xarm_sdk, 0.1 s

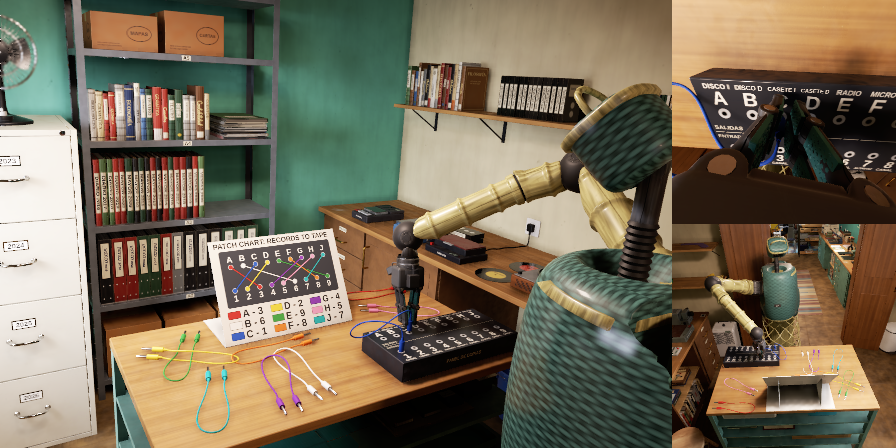R 732 -89 916, -18 3 -98, -20 -98 0, 13. Camera -450 802 1575, 85 -46 -26, -46 -88 5
arm.set_servo_cartesian([732.3, -89.1, 916.2, 179.9, 10.5, -11.8])
arm.set_gripper_position(95)

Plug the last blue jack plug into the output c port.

arm.set_servo_cartesian([733.1, -90.7, 904.9, 179.5, 9.6, -11.8])
arm.set_gripper_position(0)
